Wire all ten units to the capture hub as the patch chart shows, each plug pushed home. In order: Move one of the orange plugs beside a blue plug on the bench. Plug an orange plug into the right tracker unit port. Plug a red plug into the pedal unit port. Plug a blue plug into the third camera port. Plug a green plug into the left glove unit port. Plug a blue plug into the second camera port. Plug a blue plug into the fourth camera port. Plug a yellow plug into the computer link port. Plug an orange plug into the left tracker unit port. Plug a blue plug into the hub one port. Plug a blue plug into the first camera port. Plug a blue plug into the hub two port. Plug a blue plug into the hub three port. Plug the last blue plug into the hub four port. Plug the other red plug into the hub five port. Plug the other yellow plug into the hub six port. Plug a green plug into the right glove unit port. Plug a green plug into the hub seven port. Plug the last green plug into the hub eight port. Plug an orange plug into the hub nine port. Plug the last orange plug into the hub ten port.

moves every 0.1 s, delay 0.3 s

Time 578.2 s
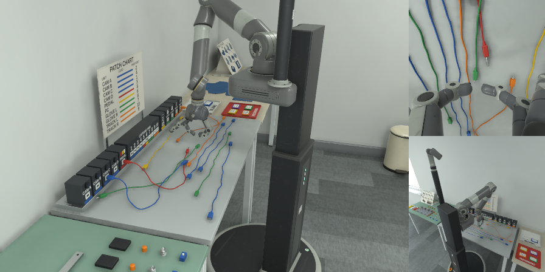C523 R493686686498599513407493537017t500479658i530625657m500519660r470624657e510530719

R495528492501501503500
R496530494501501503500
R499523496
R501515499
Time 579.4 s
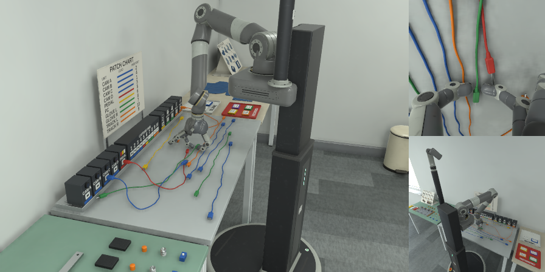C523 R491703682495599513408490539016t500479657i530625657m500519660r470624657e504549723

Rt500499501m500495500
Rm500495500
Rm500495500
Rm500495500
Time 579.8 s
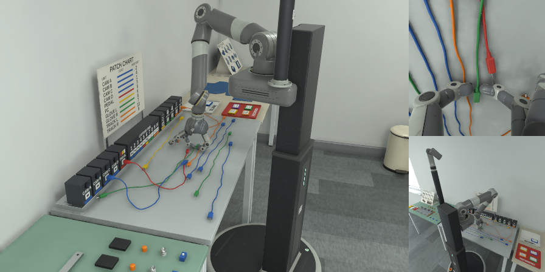C523 R492703682495599513408490539010t500481657i530625657m500514660r470624657e504549723

Rm500495500
Rm500495500
Rm500494500
Rt500502501m500498499
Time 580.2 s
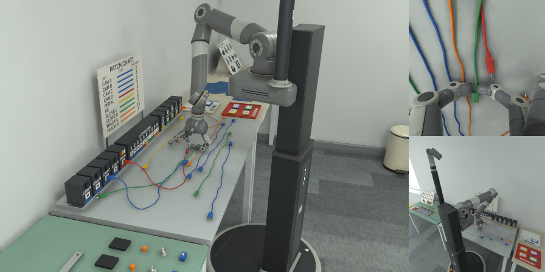C523 R491703682495599513408490539006t500480657i530625657m500509660r470624657e504549723

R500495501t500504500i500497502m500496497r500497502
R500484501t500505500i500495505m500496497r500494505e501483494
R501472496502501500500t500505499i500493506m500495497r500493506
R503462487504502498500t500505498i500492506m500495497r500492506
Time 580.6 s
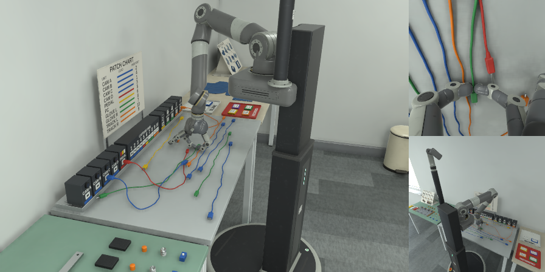C523 R491702683495599513408490539000t500481657i530624658m500504660r470623658e505548723

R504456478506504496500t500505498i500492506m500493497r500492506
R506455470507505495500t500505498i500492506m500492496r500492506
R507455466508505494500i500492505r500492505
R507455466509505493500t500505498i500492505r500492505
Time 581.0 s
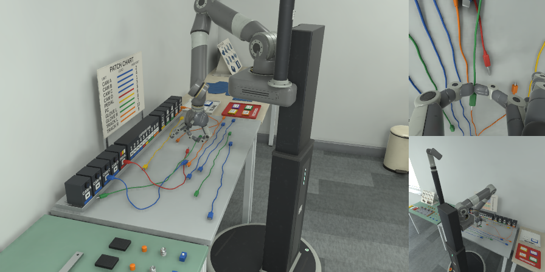C523 R492686678497598519410490542000t500483657i530614665m500504660r470614665e503533715

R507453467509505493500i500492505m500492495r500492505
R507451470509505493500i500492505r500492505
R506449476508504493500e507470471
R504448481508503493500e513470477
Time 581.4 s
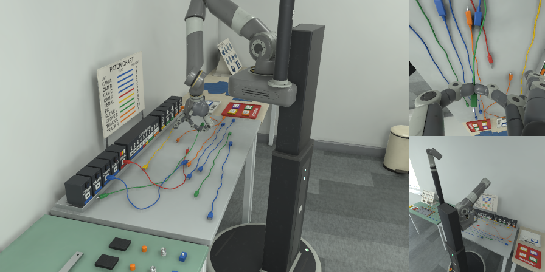C523 R496665663507595531412491547000t500484658i530605671m500504660r470605672e499518697

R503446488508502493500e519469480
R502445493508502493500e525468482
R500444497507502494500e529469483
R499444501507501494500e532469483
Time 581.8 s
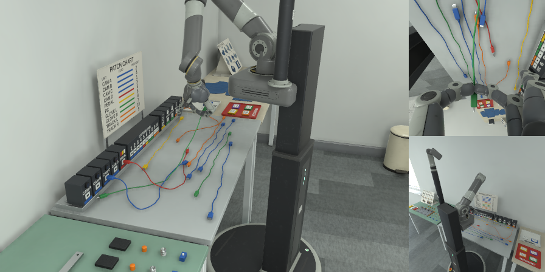C523 R498642655516589542414492550000t500484658i530599675m500504660r470599675e505504686

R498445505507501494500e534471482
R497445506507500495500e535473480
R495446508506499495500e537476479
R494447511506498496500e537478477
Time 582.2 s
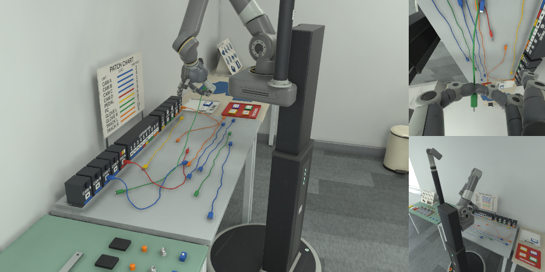C523 R498617656523583551414493551000t500484658i530599675m500504660r470599675e521489679

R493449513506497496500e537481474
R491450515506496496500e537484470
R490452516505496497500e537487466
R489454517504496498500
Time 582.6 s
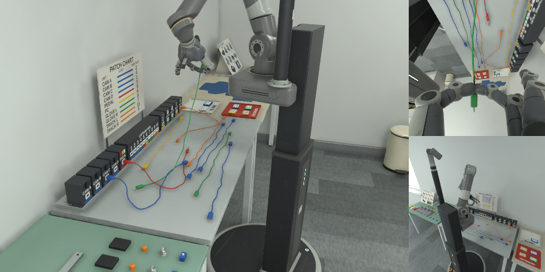C523 R495593661525577558412493547000t500484658i530599675m500504660r470599675e539479668

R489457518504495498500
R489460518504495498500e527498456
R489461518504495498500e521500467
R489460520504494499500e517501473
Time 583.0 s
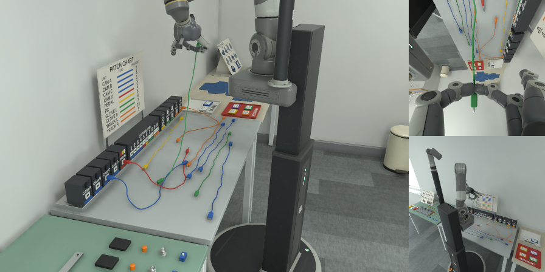C523 R490573668523573564409494541000t500484658i530599675m500504660r470599675e556474649

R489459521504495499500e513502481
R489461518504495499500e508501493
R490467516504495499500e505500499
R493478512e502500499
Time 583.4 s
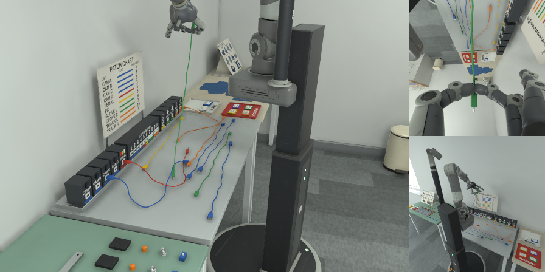C523 R485555677519570569406494533000t500484658i530599675m500504660r470599675e565474636

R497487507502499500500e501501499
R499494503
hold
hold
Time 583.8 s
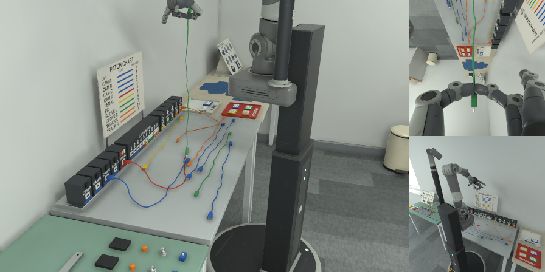C523 R482544682516567572404493528000t500484658i530599675m500504660r470599675e566475635

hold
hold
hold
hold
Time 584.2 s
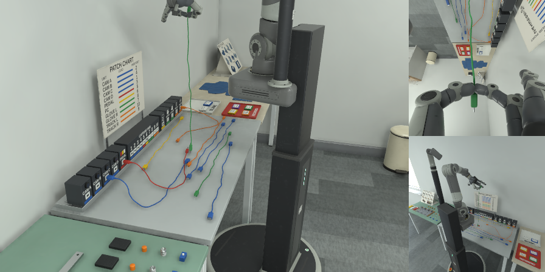C523 R482544682516567573404493528000t500484658i530599675m500504660r470599675e567475635

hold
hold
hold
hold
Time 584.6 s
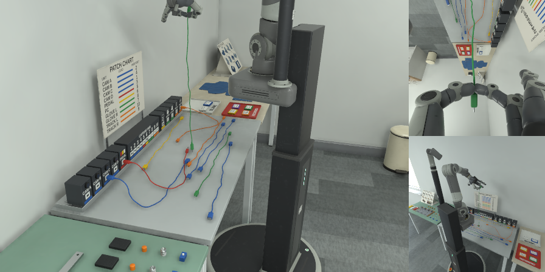C523 R482544682516567573404493528000t500484658i530599675m500504660r470599675e566475635

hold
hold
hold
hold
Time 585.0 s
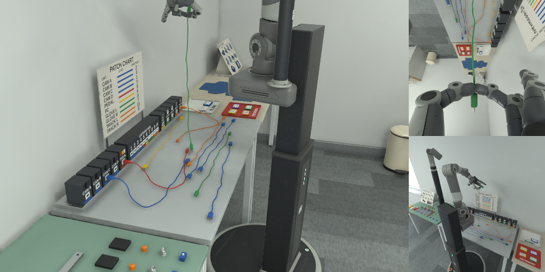C523 R482544682516567573404493528000t500484658i530599675m500504660r470599675e566475635

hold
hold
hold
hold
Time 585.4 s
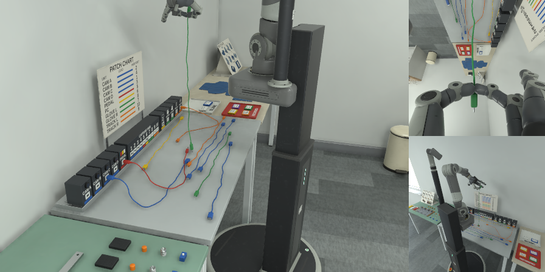C523 R482544682516567573404493528000t500484658i530599675m500504660r470599675e566475635

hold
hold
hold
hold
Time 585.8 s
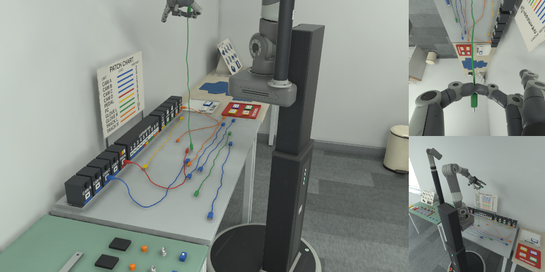C523 R482544682516567573404493528000t500484658i530599675m500504660r470599675e566475635

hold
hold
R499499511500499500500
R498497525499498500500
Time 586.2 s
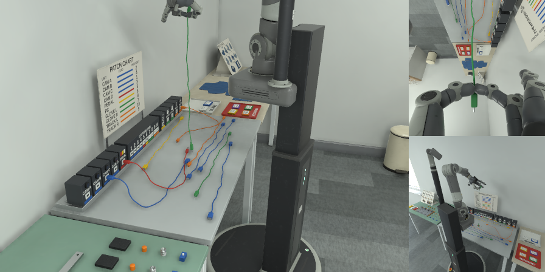C523 R482544682516567573404493528000t500484658i530599675m500504660r470599675e566475635

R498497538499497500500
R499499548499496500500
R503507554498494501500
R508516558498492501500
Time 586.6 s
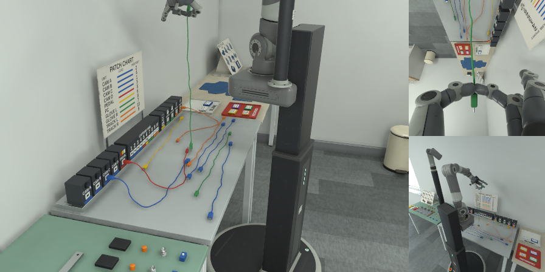C523 R481543692514567572403494525000t500484658i530599675m500504660r470599675e567475635

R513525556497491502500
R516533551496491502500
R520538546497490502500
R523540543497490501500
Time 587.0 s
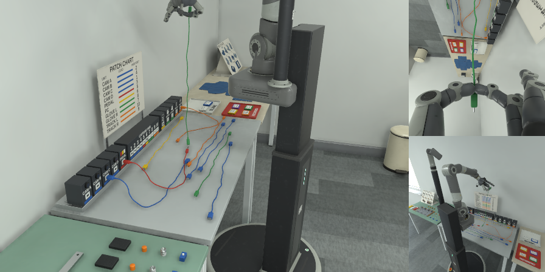C523 R483550717507570571401494516000t500484658i530599675m500504660r470599675e568475636

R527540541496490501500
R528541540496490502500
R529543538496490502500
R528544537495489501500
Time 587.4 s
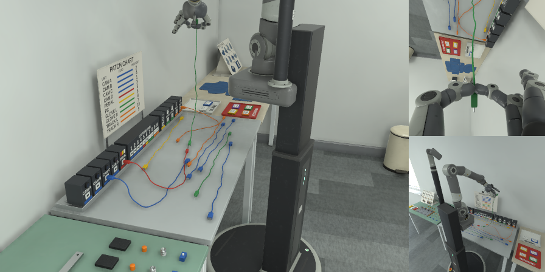C523 R493567737497575567400494502000t500484658i530599675m500504660r470599675e568474639

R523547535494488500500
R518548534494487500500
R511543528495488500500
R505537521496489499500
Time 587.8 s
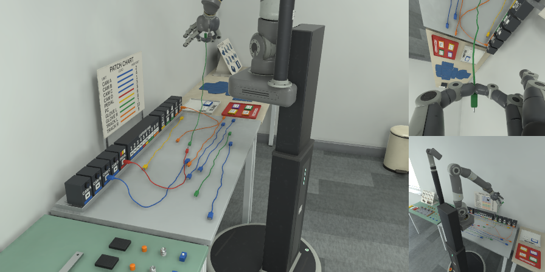C523 R504587754486580559401492486000t500484658i530599675m500504660r470599675e563473651

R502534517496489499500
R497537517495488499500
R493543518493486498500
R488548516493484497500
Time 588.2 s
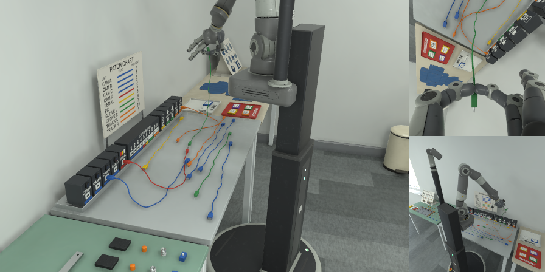C523 R506605764477584549405492469000t500484658i530599675m500504660r470599675e558476671

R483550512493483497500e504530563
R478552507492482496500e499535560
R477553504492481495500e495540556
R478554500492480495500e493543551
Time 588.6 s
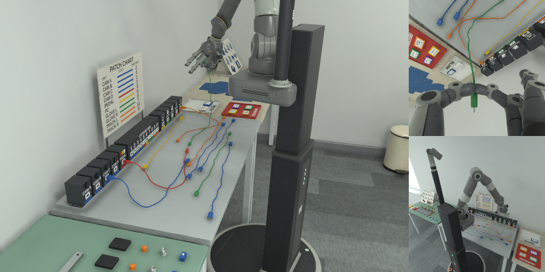C523 R501626771472590534415493449000t500484658i530599675m500504660r470599675e560487699

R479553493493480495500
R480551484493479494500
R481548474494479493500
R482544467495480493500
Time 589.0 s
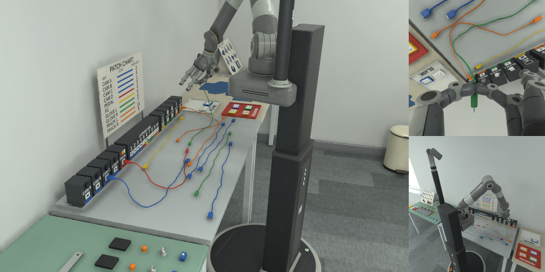C523 R491650771473595514433491426000t500484658i530599675m500504660r470599675e556505722

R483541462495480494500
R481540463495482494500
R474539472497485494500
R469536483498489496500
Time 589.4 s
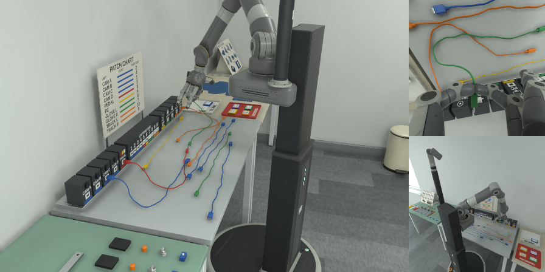C523 R483671756481598497460489409000t500484658i530599675m500504660r470599675e546521732

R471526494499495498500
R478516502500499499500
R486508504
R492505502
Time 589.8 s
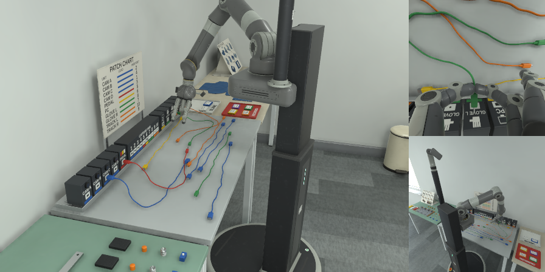C523 R471686748489599490475488404000t500484658i530599675m500504660r470599675e531536735

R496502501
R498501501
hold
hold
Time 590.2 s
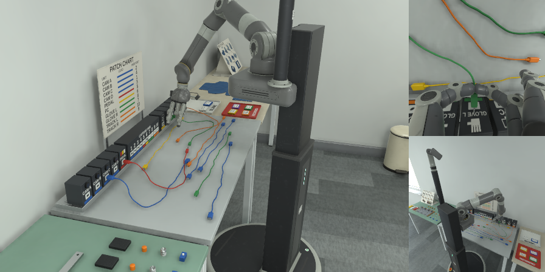C523 R467689749489599491475488404000t500484658i530599675m500504660r470599675e528540735

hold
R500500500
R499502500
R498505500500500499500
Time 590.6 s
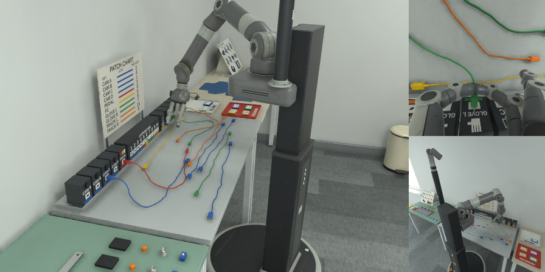C523 R467689749489599491475488404000t500484658i530599675m500504660r470599675e528540735

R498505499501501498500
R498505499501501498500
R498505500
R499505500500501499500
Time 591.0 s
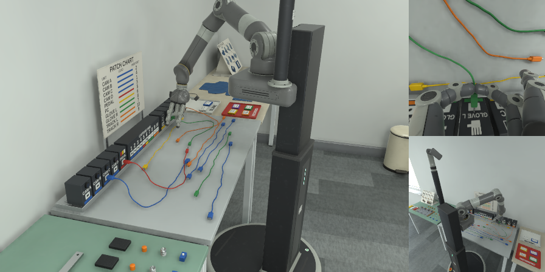C523 R466691749490599491474489404000t500484658i530599675m500504660r470599675e526541734

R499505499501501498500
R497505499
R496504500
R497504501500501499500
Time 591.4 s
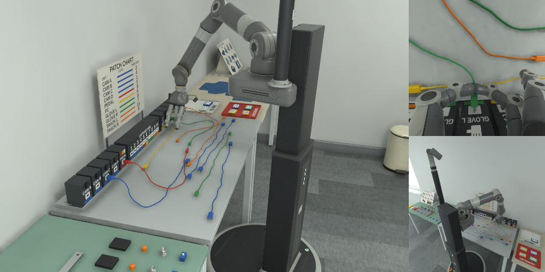C523 R465693749493599492473490404000t500484658i530599675m500504660r470599675e523543733

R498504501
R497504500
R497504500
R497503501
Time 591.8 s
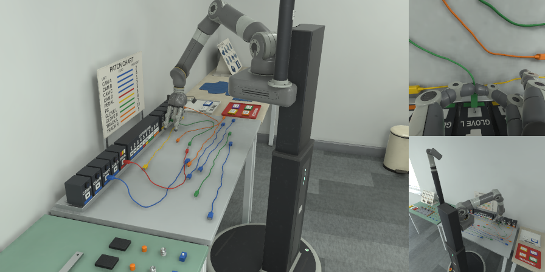C523 R464695749494600492471491405000t500484658i530599675m500504660r470599675e521545733

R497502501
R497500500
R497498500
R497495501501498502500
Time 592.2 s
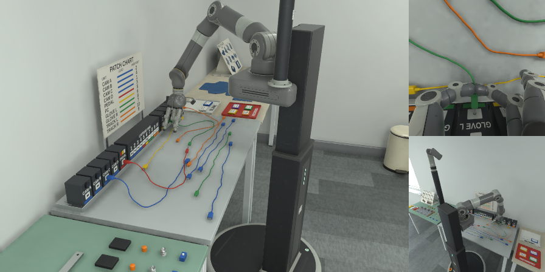C523 R463697749494600492471491405000t500484658i530599675m500504660r470599675e520547733

R496493501501497503500
R496492501501497503500
R495492501501497504500
R495492501501497504500
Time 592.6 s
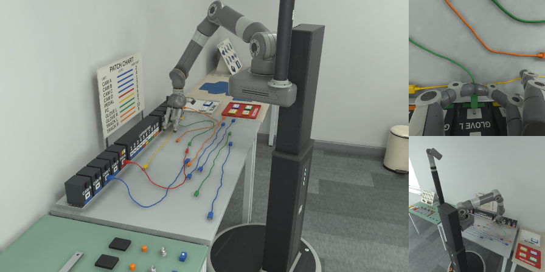C523 R463696749492599493473491404000t500484658i530599675m500504661r470599675e521546733

R495492501501497504500
R494492501502497504500
R494493501502497503500
R493493501501497503500
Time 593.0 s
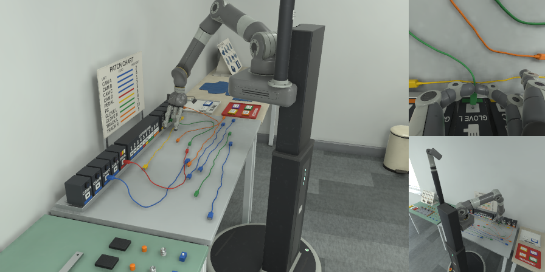C523 R463693749488599493478491403000t500483659i530599675m500504661r470599675e524543734

R493495501
R492497502
R490498502
R489498502
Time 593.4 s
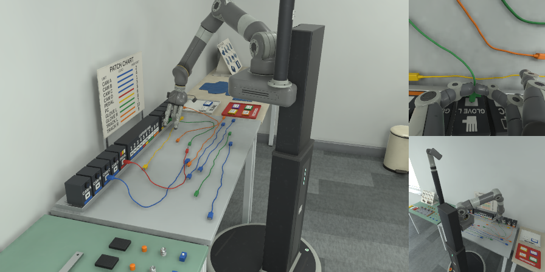C523 R461691749485599494481491402000t500482659i530599675m500504661r470599675e525542734

R489498502t500507496m500490495r500500499
hold
Rr500499500
Rr500496501
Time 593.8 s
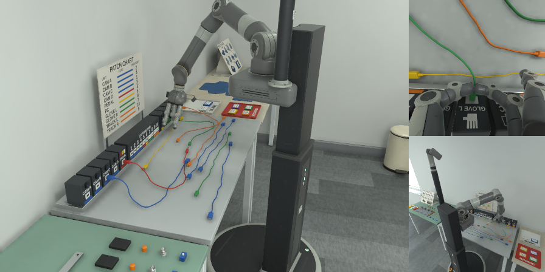C523 R460691749485599494481491402000t500482659i530599675m500505661r470598675e525542734

R493498501
hold
R493498501500499501500i500500499r500500501
R497499500t500505496i500507496m500496496r500508496
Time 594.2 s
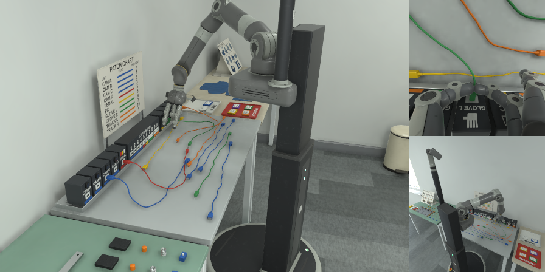C523 R460691749485599494481491402000t500482659i530599675m500504661r470595676e525542734

R501499500t500501498i500518488m500506498r500520489
Rt500497499i500522485m500513499r500524485
R500499499i500518486m500514500r500517489
Rt500497499i500511491m500510501r500513490
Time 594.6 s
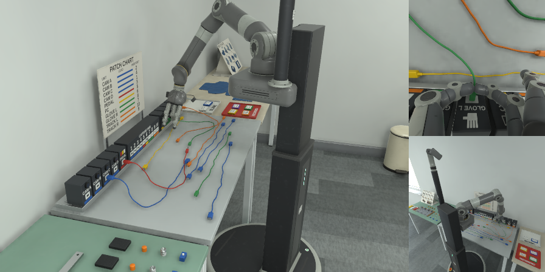C523 R460691750484599494481491402000t500482659i530606671m500505660r470602672e525542735

R501498499t500498499i500505496
R503488496500499500500m500501500
R506478489500497500500
R508479470500490500500t500501500
